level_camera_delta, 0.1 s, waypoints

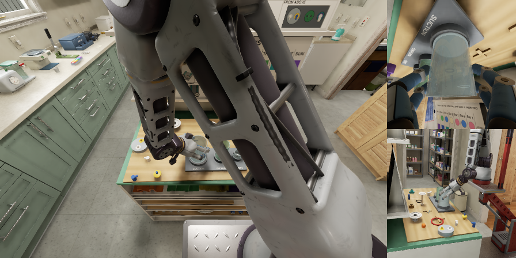R 19 532 385, 48 73 48, -71 0 70, 73, tips 18 -46 147, 18 44 147, -18 44 147, -18 -45 147. Base. Head 0 47. Camera 657, 0 73 68, 100 0 0

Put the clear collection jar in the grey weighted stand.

R499506500500500500485t500511499i500477497m500477497r500525497 E500499
